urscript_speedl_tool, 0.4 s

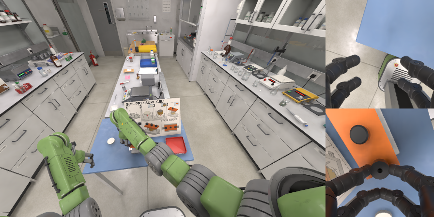R -231 679 397, 0 100 0, -33 0 -95, 19, tips 19 -17 146, 18 18 146, -18 5 141, -18 -5 141. L -447 666 229, 1 100 0, 90 0 44, 56, tips 18 37 147, 18 -36 146, -18 -36 146, -18 36 146. Base. Camera 774, 0 68 73, 100 0 0

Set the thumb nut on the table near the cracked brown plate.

speedl(in_tool([0.014, 0.035, 0.000, 0.00, -0.01, -2.20]), a=5) # right
rq_move(246) # right
set_thumb([-0.001, -0.005, 0.003]) # right
set_index([0.000, 0.003, 0.005]) # right
set_middle([0.000, 0.005, 0.005]) # right
set_ring([0.000, -0.002, 0.005]) # right
speedl(in_tool([0.000, 0.000, 0.000, 0.00, 0.00, 0.00]), a=5) # left
rq_move(140) # left
set_thumb([0.000, 0.000, 0.000]) # left
set_index([0.000, 0.000, 0.000]) # left
set_middle([0.000, 0.000, 0.000]) # left
set_ring([0.000, 0.000, 0.000]) # left
set_base([0.000, 0.000, 0.000])
